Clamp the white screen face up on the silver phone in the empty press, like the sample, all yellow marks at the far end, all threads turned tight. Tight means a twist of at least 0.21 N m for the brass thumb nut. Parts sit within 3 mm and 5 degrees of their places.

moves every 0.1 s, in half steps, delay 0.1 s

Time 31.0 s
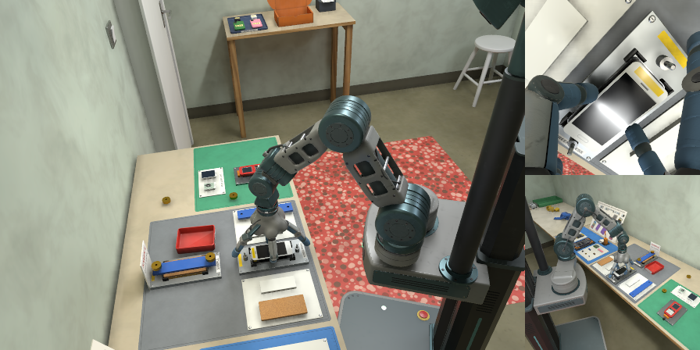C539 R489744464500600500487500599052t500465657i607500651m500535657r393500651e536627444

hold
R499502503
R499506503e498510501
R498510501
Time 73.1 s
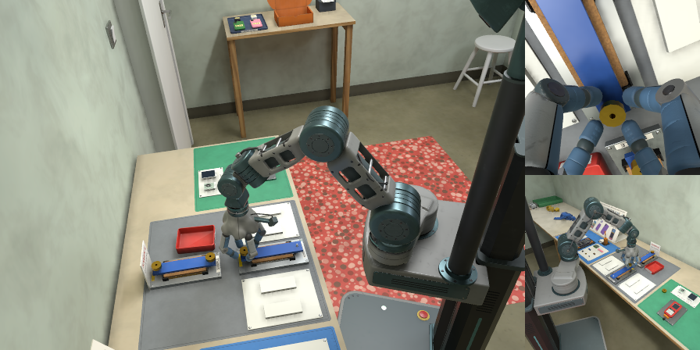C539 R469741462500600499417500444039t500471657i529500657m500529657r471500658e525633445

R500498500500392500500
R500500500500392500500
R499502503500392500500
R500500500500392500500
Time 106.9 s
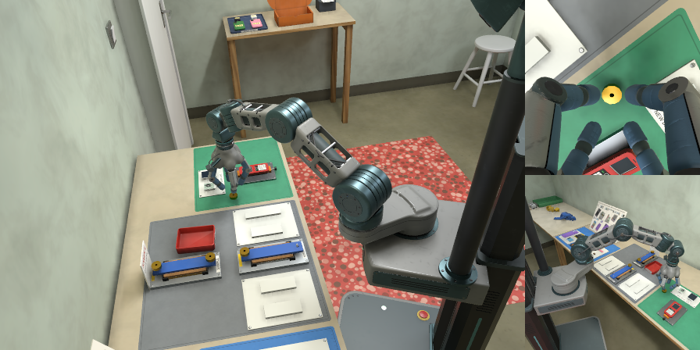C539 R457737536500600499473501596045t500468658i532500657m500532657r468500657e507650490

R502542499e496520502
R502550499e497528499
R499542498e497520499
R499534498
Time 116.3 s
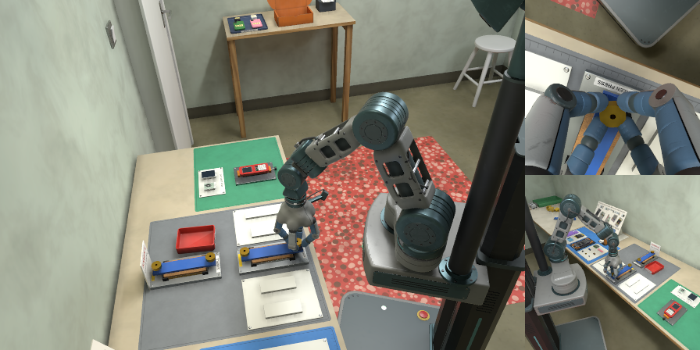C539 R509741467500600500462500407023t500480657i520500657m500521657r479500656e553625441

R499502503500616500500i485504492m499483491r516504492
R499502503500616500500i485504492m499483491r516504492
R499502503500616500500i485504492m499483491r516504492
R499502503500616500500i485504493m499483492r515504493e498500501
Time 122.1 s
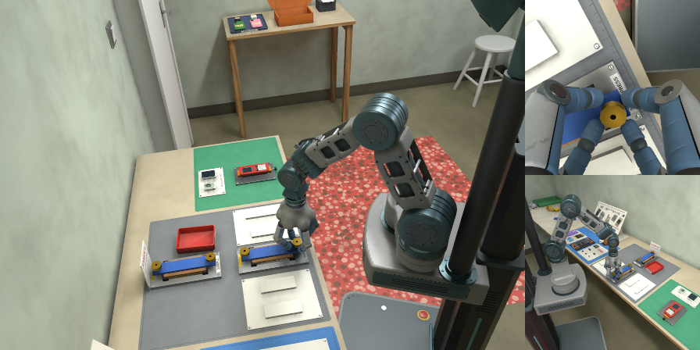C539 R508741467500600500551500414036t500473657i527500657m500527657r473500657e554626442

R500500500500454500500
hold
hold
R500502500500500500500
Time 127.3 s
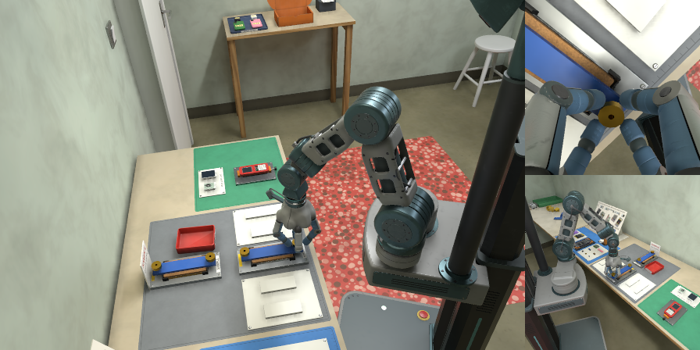C539 R509741468500600500597500524033t500475657i525500657m500526657r474500656e550622442

R502500499500386500500i502500501
R498500501502384499500t500499500
R498502501502384499500i501500500
R500500500500386500500
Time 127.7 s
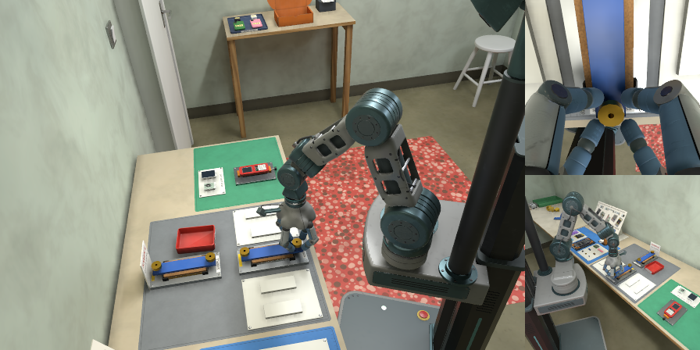C539 R508741468500600500557500582035t500473658i527500657m500527657r473500657e550623442

R500500500500386500500
R500500500500386500500
R500500500500384500500e506506499
R501500502500384500500
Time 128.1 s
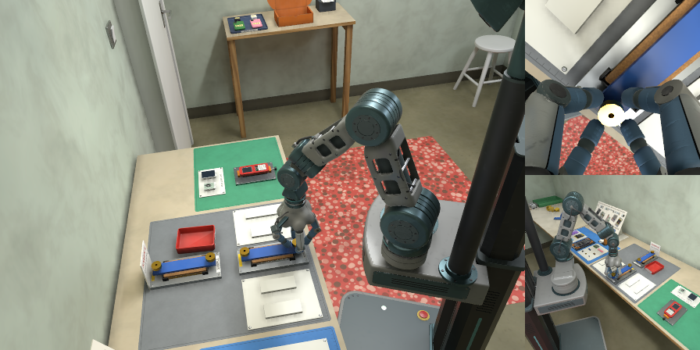C539 R508741467500600500477500597036t500473657i527500657m500527657r472500657e550623442

R502500499500386500500
R500500500500386500500
R500500500500386500500
R500498500502386499500e504506498
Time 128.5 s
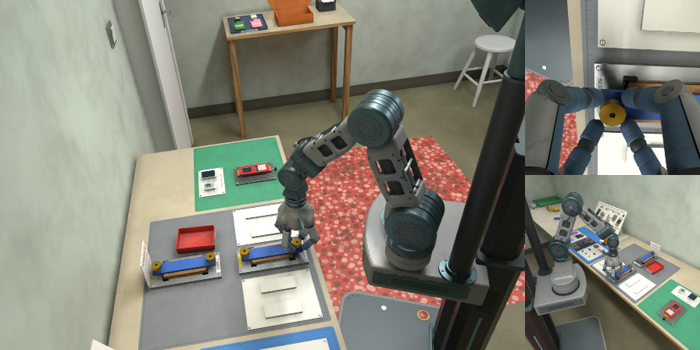C539 R508741467499600500408500539036t500473657i527500657m500527657r472500657e551623442

R500500500502386499500
R500500500500384500500
R501500502500384500500
R500500500500386500500e506506499
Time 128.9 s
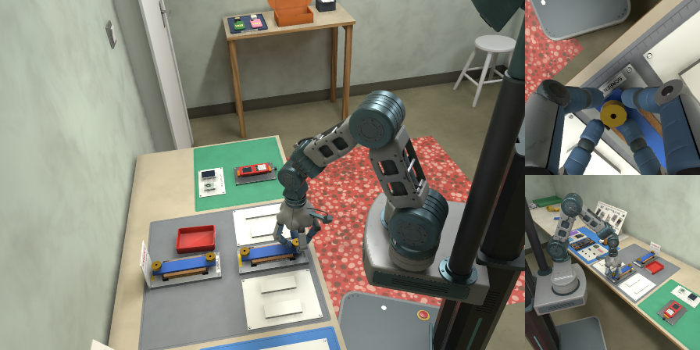C539 R508741467500600500409500458036t500473657i527500657m500527657r472500657e552624442

R500500500502386499500
R500500500502386499500
R500500500500384500500
R500500500500384500500
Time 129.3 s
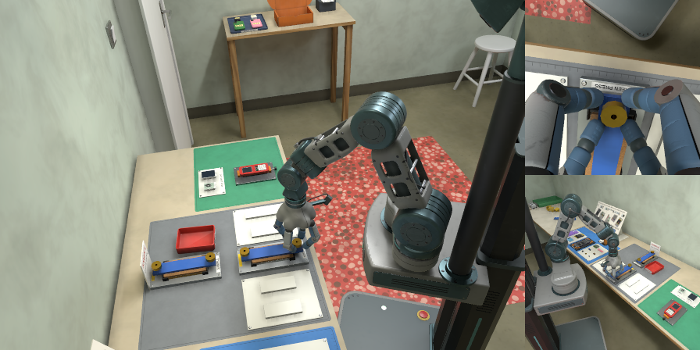C539 R509741467500600500470500405036t500473657i527500657m500527657r472500657e552625442

R500498500500386500500e509506500
R500500500500386500500
R500500500500386500500
R500500500500410500500
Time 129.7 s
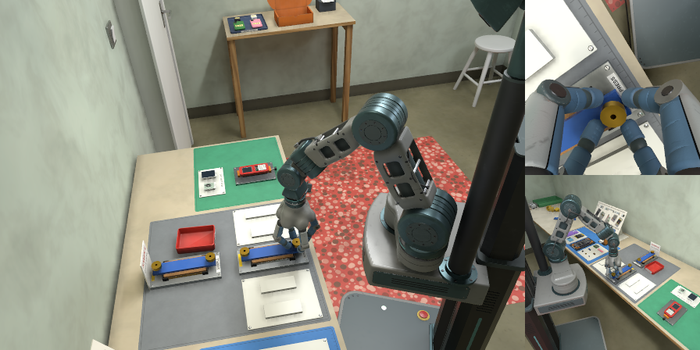C539 R509741467500600500551500414036t500473657i527500657m500527657r472500657e553626442

R500500500501454502500
hold
hold
hold
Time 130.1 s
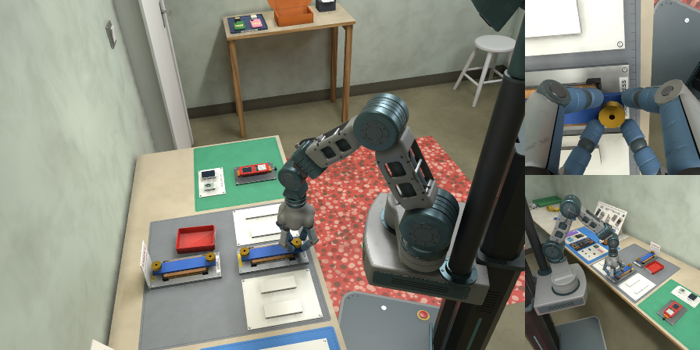C539 R509741467499600500575500434036t500473657i527500657m500527657r472500657e554626442

R498500501500502500500t500504500i496500500m500495500r505500500
R500500500500506500500
R500500500500512500500t500504500i496500500m500495500r505500500
R501498502500524500500t500504500i495500500m500495500r505500500
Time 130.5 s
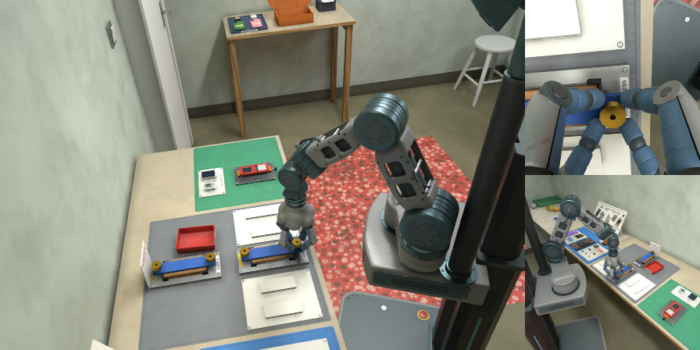C539 R508741467500600500573500432030t500476657i525500657m500524658r476500658e554626442

R501498502500558500500t500501500i499500500m500498499r502500499
R498500501500594500500t500503498i494500497m500493496r507500496
R498500501500610500500t500507496i489500494m500486493r514500493e497500499
R499500503500614500500t500510495i484500492m500482491r518500491
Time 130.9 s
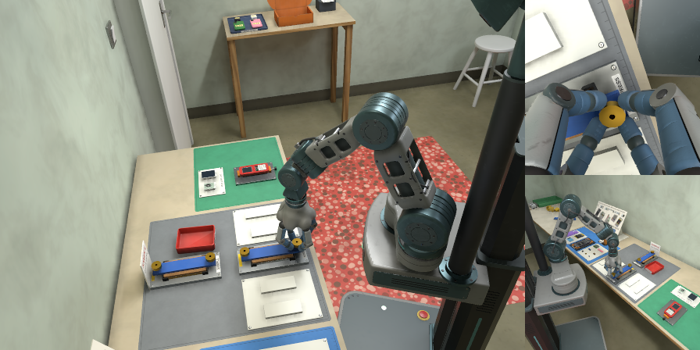C539 R509741467500600500541500409026t500478657i522500657m500522658r477500657e553625442

R499498503500614500500
R499498503500614500500
R499498503500614500500
R499498503500614500500
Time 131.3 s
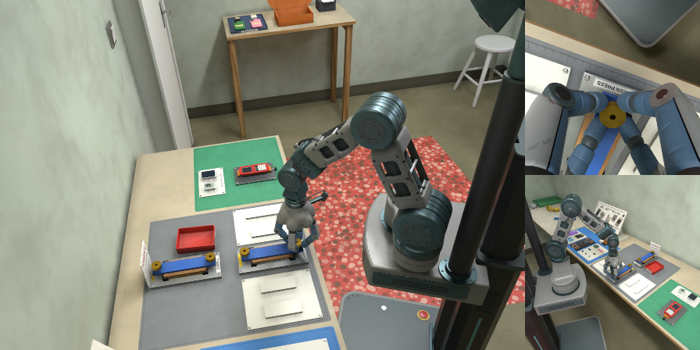C539 R509742467500600500461500408023t500480656i520500656m500521657r479500657e552625441

R499498503500614500500e500498500
R499498503500614500500
R499498503500614500500
R499498503500616500500
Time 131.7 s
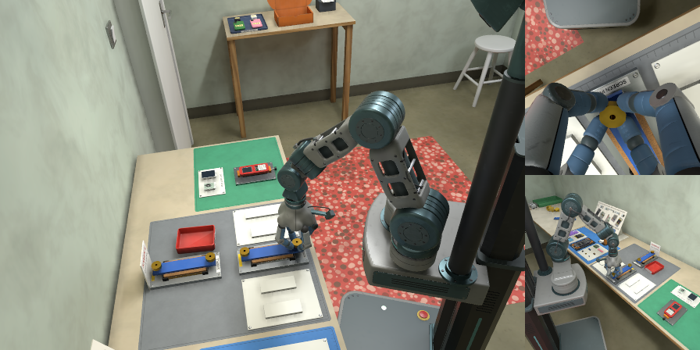C539 R509742467500600500403500476023t500480656i521500656m500521657r479500657e551624442

R499498503501616502500
R500498504501614502500e504502500
R500498504498614501500
R500496504498614501500
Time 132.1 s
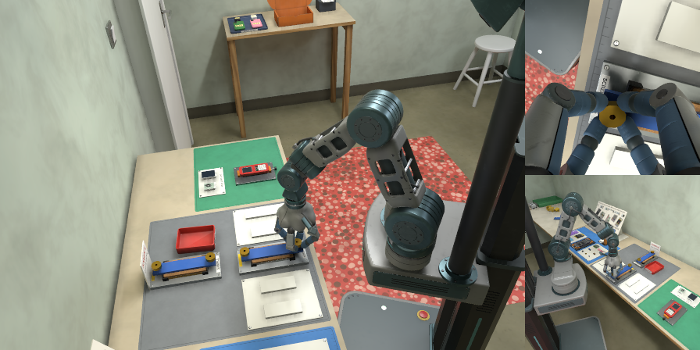C539 R509742467500600500417500556023t500479656i521500656m500521657r479500657e551624442

R500498504500614500500
R500498504500614500500
R500496504500614500500
R500496504500614500500
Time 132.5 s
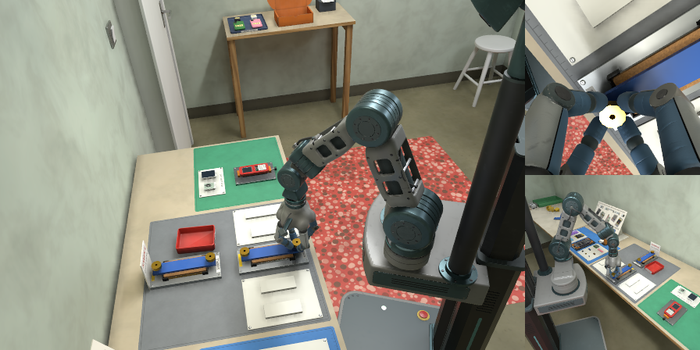C539 R508742467500600500484500599023t500479656i521500656m500521657r479500657e550623442

R502498504500614500500
R502496504500616500500e504504500
R501496502500616500500
R501496502503614501500
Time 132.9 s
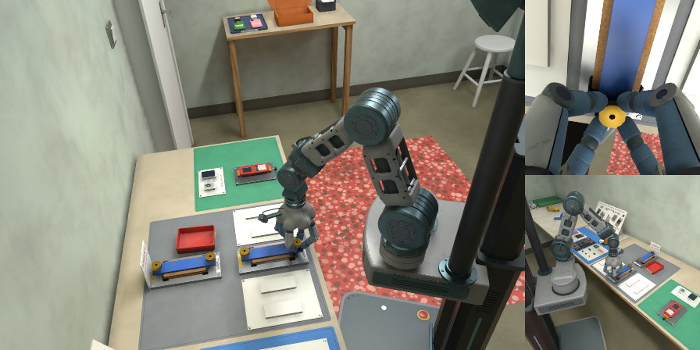C539 R508742467500600499554500584023t500479656i520500656m500521657r479500657e550623442

R501498502500614500500
R501496502500614500500
R501496502500614500500
R501496502500606500500
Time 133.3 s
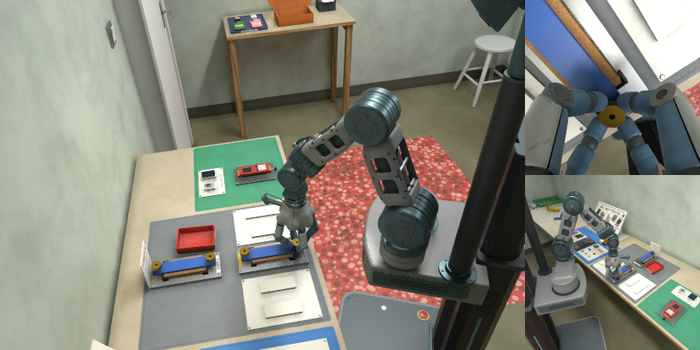C539 R508742467500600500599500517023t500479656i520500656m500521657r479500657e549622442

R501496502500568500500
R501496502500526500500
hold
hold
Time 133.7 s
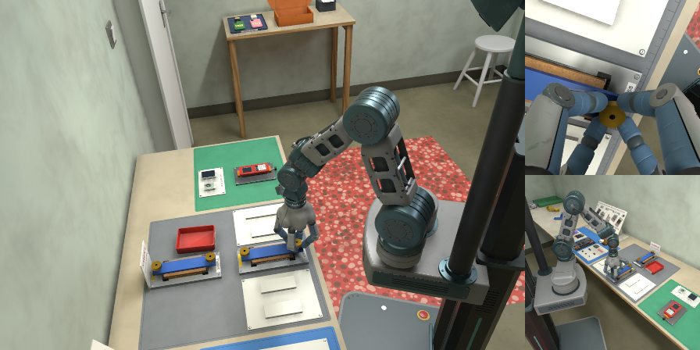C539 R509742467500600500594500467023t500479656i520500656m500521657r479500657e549622442

Rt500507497i489500494m501487494r512500494
R501496502500498500500t500502499i496500498m500496498r504500498
R501498502500494500500t500499500i501500500m500501500r499500500
R501498502500484500500t500497500i503500500m500503500r497500500
R501500502500446500500t500497500i503500500m500503500e505502498
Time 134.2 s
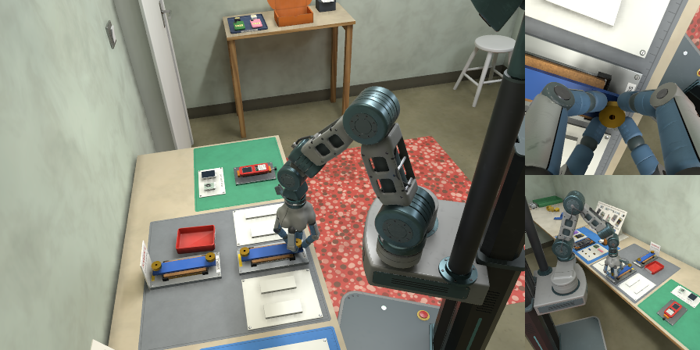C539 R509741467500600500596500472027t500477656i522500656m500523657r476500657e549622442

R500500500500408500500
R499500498500390500500
R500500500500386500500i501500500
R500500500500384500500
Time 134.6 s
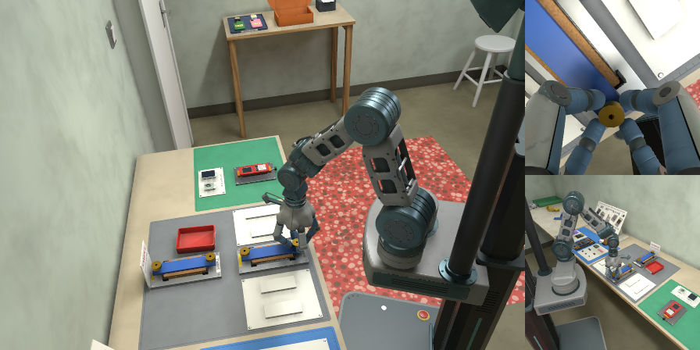C539 R508741467500600500590500543031t500475656i524500656m500525657r475500657e549622442

R500500500500384500500t500499500i502500500m500501500r499500500e506506499
R500500500500384500500t500498501i502500501m500502500r498500500
R502500499500386500500
R500500500500386500500
